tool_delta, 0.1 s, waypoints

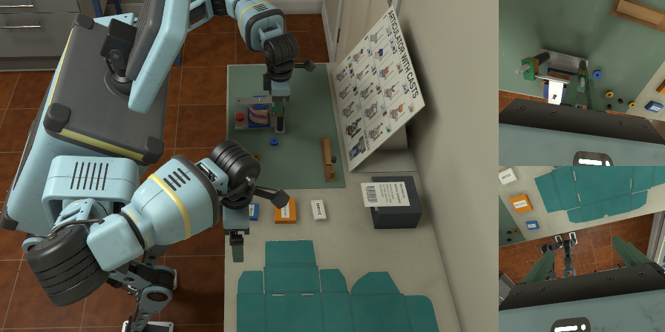R -35 928 583, 0 100 0, 2 0 -100, 110. L 69 1097 1107, 0 100 1, 3 1 -100, 17. Base. Camera 1206, -1 78 63, 100 1 0

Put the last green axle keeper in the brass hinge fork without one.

R500500500 L500500505499501500493 B500500500
